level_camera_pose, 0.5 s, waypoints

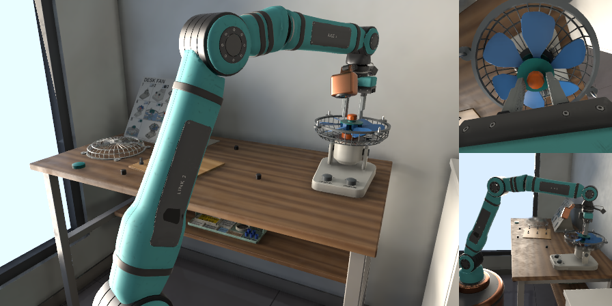R 395 232 1089, 0 100 0, 77 0 -64, 38. Base. Camera 441, 0 32 95, 100 0 0
R599558522500600500577500436038 B500500500

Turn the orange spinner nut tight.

R599558522500600500600500492038
